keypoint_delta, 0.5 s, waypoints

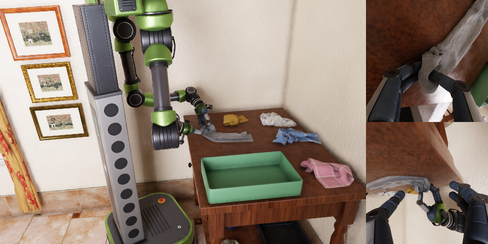R 24 718 1352, 40 56 72, -87 0 49, 89, tips 0 -54 146, 12 52 147, -12 53 147. L 103 751 1456, 26 88 -40, 44 -47 -77, 3, tips 0 8 142, 12 -11 144, -12 -12 145. Base. Camera 1542, -2 43 90, 100 5 0

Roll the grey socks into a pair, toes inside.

R500500500504500498496500502t500500500i500500500m500500500 L489497536471507497480502493t500478487i500519491m500519491 B500500500
